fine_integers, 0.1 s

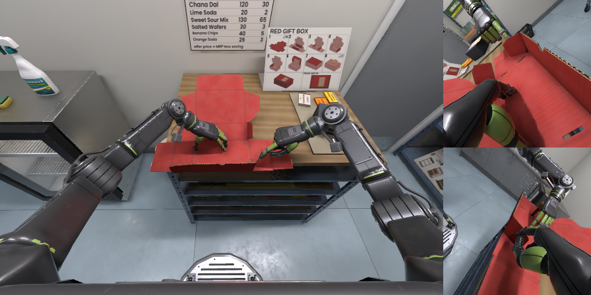R 485 -212 899, 0 14 -99, 2 99 14, 0, tips 32 78 95, 29 108 122, 5 40 64, -9 37 59, -22 37 55. L 544 43 865, 1 -3 -100, 0 100 -3, 96, tips 16 13 122, 21 -104 125, 4 -106 125, -13 -107 121, -28 -104 102. Base. Head 0 52. Camera 95 -2 1437, 62 0 -78, -1 -100 0
48480,-21150,89938,291,31333,2210,0,3231,7809,9473,2922,10819,12203,544,3993,6434,-947,3746,5912,-2180,3724,5459,54439,4284,86479,2,31268,-544,9600,1550,1310,12167,2074,-10435,12467,428,-10623,12536,-1260,-10658,12144,-2818,-10447,10217,0,0,0,-57,9009

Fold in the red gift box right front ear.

49948,-19250,90266,-572,31373,2248,0,3223,7804,9470,2903,11041,12109,545,3992,6464,-948,3751,5895,-2203,3724,5540,54080,4523,84761,168,31430,-198,8824,1262,801,12256,2070,-10542,12450,487,-10051,12752,-1250,-10601,12144,-2797,-10414,10179,4,12,0,-63,9009
